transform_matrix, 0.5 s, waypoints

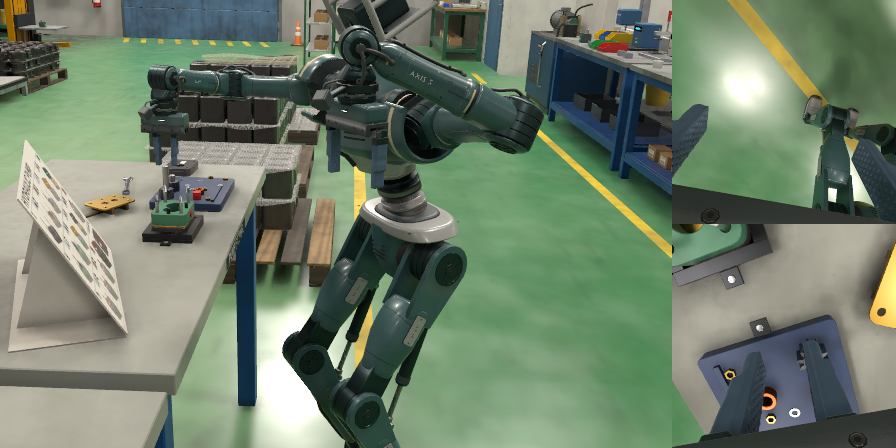R 449 -335 140, 2 3 -100, 81 -58 -1, 30. L 351 438 294, 0 1 -100, 12 -99 -1, 110. Base. Camera 970 1476 623, -46 -82 -33, -88 48 3
right matrix: 0.584 0.812 0.017 0.449 0.811 -0.584 0.033 -0.335 0.037 -0.005 -0.999 0.140; gripper: 0.030
left matrix: 0.993 0.120 -0.005 0.351 0.120 -0.993 0.013 0.438 -0.003 -0.013 -1.000 0.294; gripper: 0.110
base: 0.000 0.000 0.000

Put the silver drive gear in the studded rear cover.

right matrix: 0.610 0.793 0.007 0.438 0.793 -0.610 0.001 -0.389 0.005 0.004 -1.000 0.138; gripper: 0.029
left matrix: 0.993 0.120 -0.005 0.351 0.120 -0.993 0.013 0.438 -0.003 -0.014 -1.000 0.294
